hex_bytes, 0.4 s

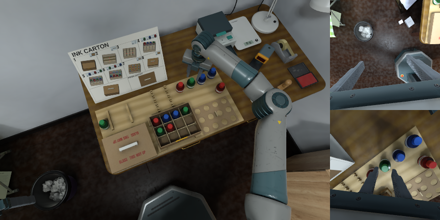R 151 879 486, 0 100 0, 92 0 -39, 40. L -490 694 -106, 0 100 0, 88 0 48, 128. Base. Camera 993, 1 95 32, 100 -1 0

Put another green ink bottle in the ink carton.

8067F5985800800800AF9800800800800800800000800800800
